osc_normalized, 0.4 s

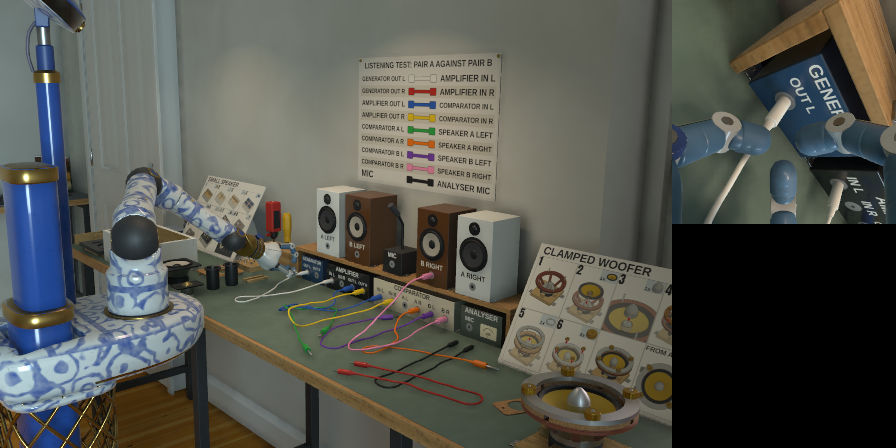R 704 259 57, 87 -1 -48, 23 -87 43, 19, tips 0 -18 133, 15 9 133, -16 8 133. Base. Camera -593 -1501 642, 63 75 -20, 77 -64 0

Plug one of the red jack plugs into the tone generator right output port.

[0.000, 0.000, 0.000, 0.000, 0.000, 0.000, 0.73, 0.000, 0.000, 0.000, 0.000, 0.000, 0.000, 0.000, 0.000, 0.000, -0.001, -0.119, 0.001]
